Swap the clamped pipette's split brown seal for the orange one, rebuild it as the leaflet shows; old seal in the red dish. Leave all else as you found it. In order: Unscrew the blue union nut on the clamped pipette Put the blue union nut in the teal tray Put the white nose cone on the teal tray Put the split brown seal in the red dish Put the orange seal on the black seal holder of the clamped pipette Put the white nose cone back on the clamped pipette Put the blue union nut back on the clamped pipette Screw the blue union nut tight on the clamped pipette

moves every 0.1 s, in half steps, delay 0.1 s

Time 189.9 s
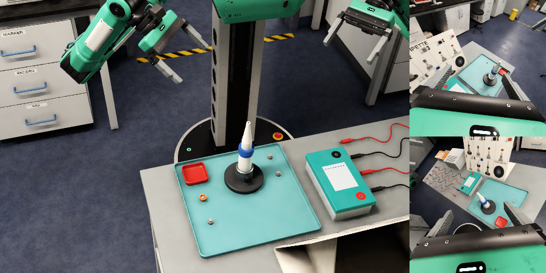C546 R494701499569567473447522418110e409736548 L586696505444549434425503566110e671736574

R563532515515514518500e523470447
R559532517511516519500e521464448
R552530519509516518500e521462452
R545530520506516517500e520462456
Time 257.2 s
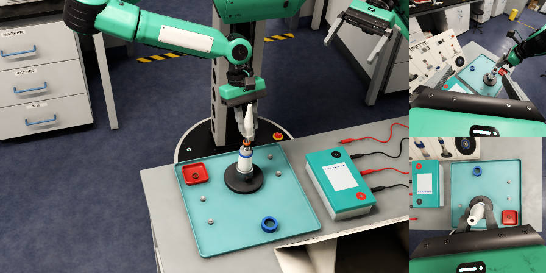C546 R528746489518590461409499458027e429667513 L586696505444549434425503566110e671736573

hold
R499508503
R501522502
R500528500
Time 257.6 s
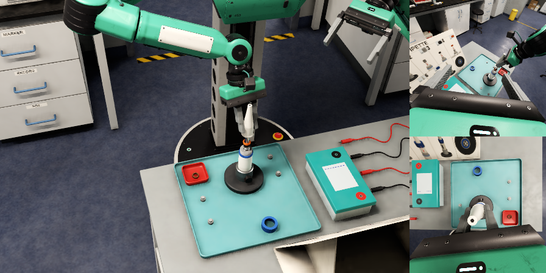C546 R528747489518590461409499458027e429669512 L586696505444549434425503566110e671736573

R498528501
R499524503
R499518503
R501518502
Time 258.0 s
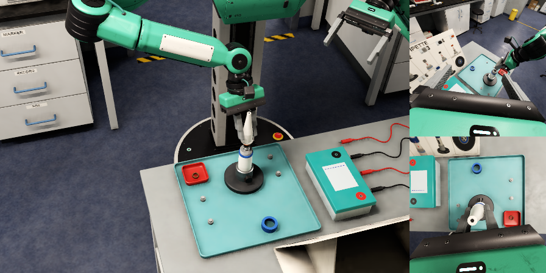C546 R528753489518590461409500458027e430672512 L586696505444549434425503566110e671736573

R501518502
R499520503
R499522503e507508495
R499520503
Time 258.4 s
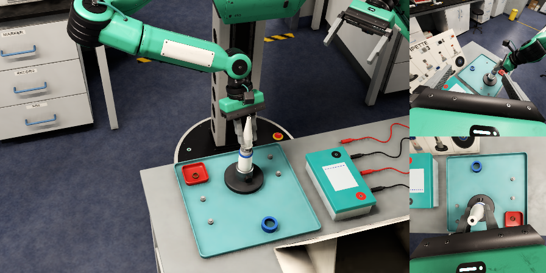C546 R528758489518590461409500458027e430675511 L586696505444549434425503566110e671736573

R501514502500500500500
R501508502
R499502503
hold
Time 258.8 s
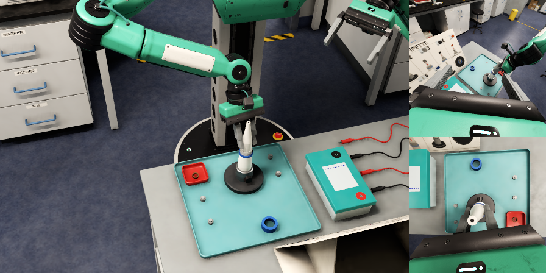C546 R528761489518590461409500458027e431676510 L586696505444549434425503566110e671736573

hold
R499500503500500500529
hold
hold
hold
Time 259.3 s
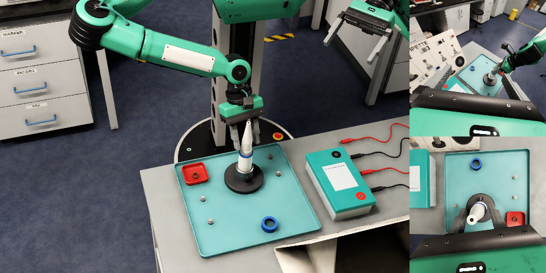C546 R528761489518590461409500458056e431677510 L586696505444549434425503566110e671736573

hold
hold
R501490502
R500474500500496500500
R505454490500490500500
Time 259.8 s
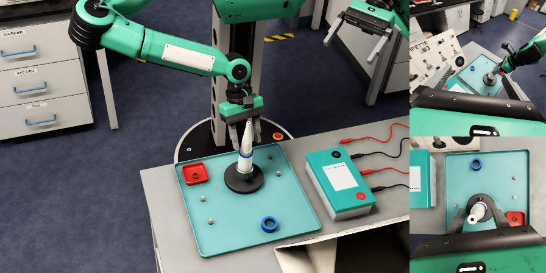C546 R528760489518591461410500457056e431676510 L586696505444549434425503566110e671736573

R512436470497484499500e496462508
R521448448497482499504e509466501
R530484425497482499500e526488489
R534514413499484498500
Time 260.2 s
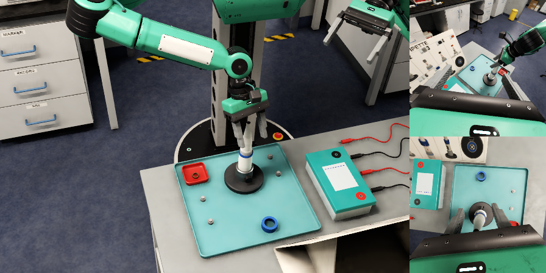C546 R533750477524590463416499445060e432669511 L586696505444549434425503566110e671736573

R535526409499484498500
R534534413497484499506
R531542416497484499500e551534475
R529556428497484499500e549538478
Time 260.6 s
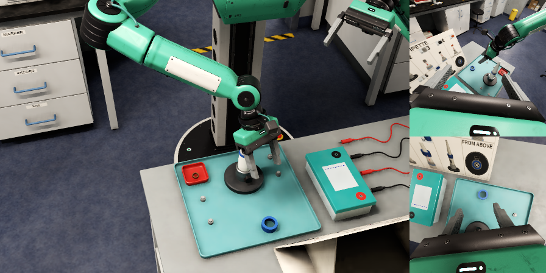C546 R540757460528590466423500437066e439673507 L586696505444549434425503566110e671736573

R522572445497484497500e541548483
R513588465497484497500
R505596485497486499500
R501582497497488499500
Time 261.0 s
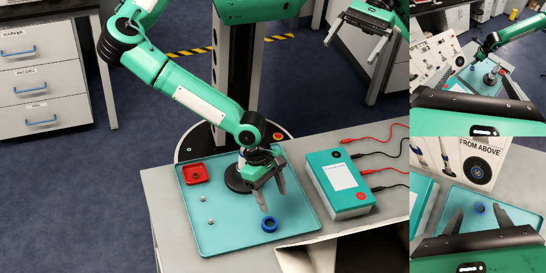C546 R544776448533589469432500427066e449687503 L586696505444549434425503566110e671736573

R499558504497492499500
R499532504497496499500
R499512504
hold
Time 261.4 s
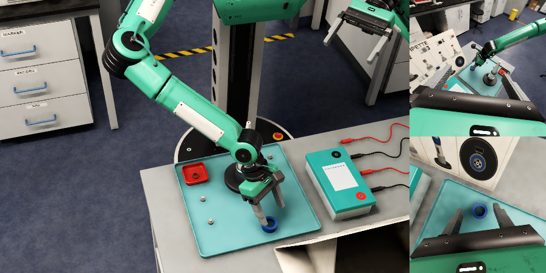C546 R544785449535588469435500424066e450692502 L586696505444549434425503566110e671736573

hold
hold
R498512501500500500496
R498528501500498500492
R498542501
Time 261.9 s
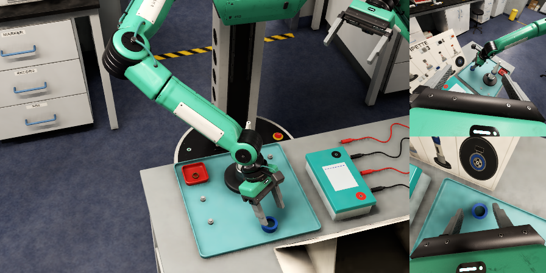C546 R544786448535588469435500424062e450693502 L586696505444549434425503566110e671736573

R496546501500500500500
R499538503
R499524503
R499512504
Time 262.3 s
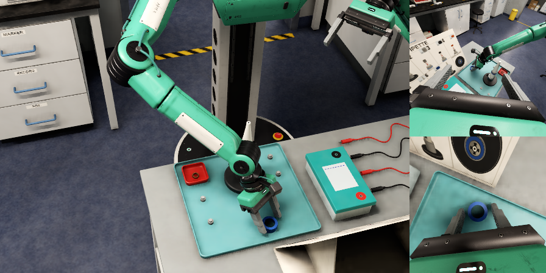C546 R544796448536588470436500424058e452699503 L586696505444549434425503566110e671736573

hold
hold
R498498501500500500475
hold
